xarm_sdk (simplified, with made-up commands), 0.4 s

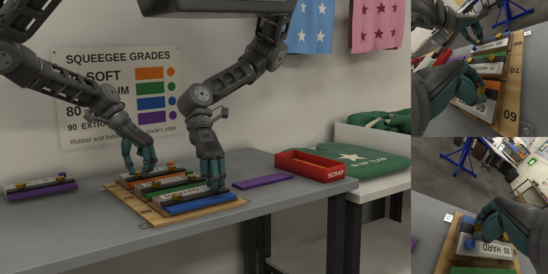R 52 -18 902, 0 0 -100, -94 33 0, 17, tips 14 30 124, 24 62 125, 7 61 125, -10 43 56. L 290 68 901, 0 1 -100, 81 59 1, 21, tips 15 -29 124, 24 -65 126, 6 -64 125, -10 -44 56. Base. Camera -773 578 1236, 80 -56 -21, -58 -82 -3
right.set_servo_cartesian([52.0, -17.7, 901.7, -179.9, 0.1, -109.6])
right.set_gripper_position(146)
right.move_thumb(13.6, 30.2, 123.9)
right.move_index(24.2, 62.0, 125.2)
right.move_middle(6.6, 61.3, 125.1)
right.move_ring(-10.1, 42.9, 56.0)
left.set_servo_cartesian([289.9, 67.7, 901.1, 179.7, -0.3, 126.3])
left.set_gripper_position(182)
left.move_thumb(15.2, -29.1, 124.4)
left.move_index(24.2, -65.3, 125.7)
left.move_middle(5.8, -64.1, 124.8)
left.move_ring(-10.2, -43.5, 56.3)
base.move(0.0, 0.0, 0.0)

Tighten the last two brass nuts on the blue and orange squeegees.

right.set_servo_cartesian([51.0, -18.5, 901.6, -180.0, 0.2, -158.3])
right.set_gripper_position(16)
right.move_thumb(17.5, 41.2, 121.0)
right.move_index(23.0, 55.7, 123.3)
right.move_middle(6.4, 58.3, 124.0)
right.move_ring(-10.1, 42.5, 55.8)
left.set_servo_cartesian([288.5, 68.0, 900.7, 179.7, 0.1, 174.4])
left.set_gripper_position(266)
left.move_thumb(15.1, -24.6, 124.4)
left.move_index(23.3, -70.6, 125.8)
left.move_middle(5.8, -68.5, 124.9)
left.move_ring(-10.2, -40.2, 64.4)
